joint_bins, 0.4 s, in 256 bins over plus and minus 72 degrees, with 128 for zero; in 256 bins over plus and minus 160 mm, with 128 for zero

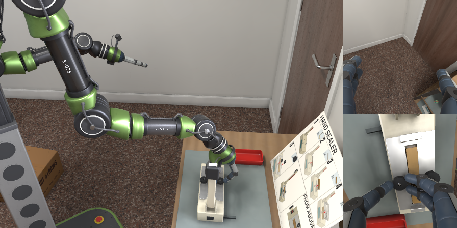R joints 21 2 76 -22 -43 -145, 485 -402 89, 0 0 -100, -72 69 1, 20, tips 0 -20 144, 12 17 146, -12 18 146. L joints -2 -29 122 39 -38 70, 470 206 301, 78 26 -57, 31 -95 0, 126, tips 0 75 145, 12 -74 147, -12 -74 147. Torso joints 813. Base. Camera -88 -1039 1010, 41 69 -60, 84 -54 -3

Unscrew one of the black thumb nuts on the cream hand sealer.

121 143 109 108 76 212 41 128 128 128 128 128 128 128 128 128 128 128 128 128 128 128 255 128 128 128 128 128 128 128 128 128 128 128 128 128
